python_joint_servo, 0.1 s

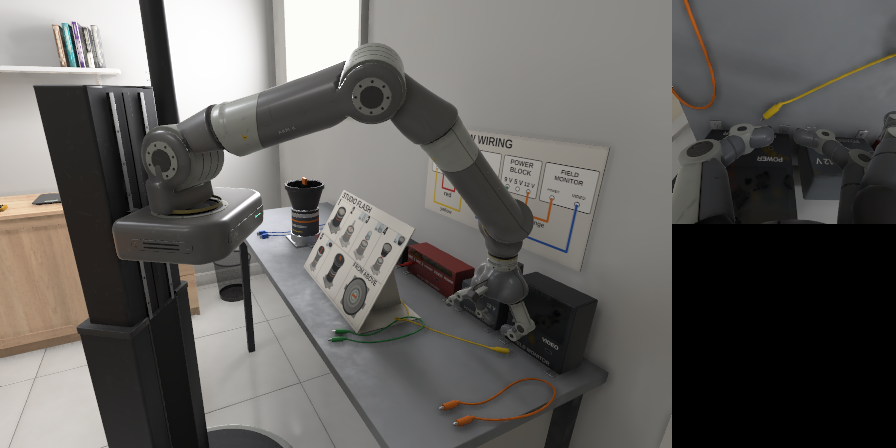R joints 9 65 25 79 -38 40 -114, 727 120 58, 12 13 -98, -61 79 4, 23, tips 0 -24 158, 30 125 157, 0 22 160, -30 123 158. Torso joints 873. Base. Camera 463 -691 579, -14 93 -33, 99 15 1
arm.servo_j([0.153, 1.133, 0.444, 1.374, -0.668, 0.701, -1.987])
arm.gripper.move(0.023)
arm.move_thumb(0.000, -0.024, 0.158)
arm.move_index(0.030, 0.125, 0.157)
arm.move_middle(0.000, 0.022, 0.160)
arm.move_ring(-0.030, 0.123, 0.158)
torso.move(0.873)
base.move(0.000, 0.000, 0.000)

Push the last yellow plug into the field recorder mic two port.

arm.servo_j([0.139, 1.138, 0.434, 1.356, -0.669, 0.727, -1.981])
arm.gripper.move(0.024)
arm.move_thumb(0.000, -0.025, 0.158)
arm.move_index(0.030, 0.125, 0.156)
arm.move_middle(0.000, 0.023, 0.161)
arm.move_ring(-0.030, 0.125, 0.157)
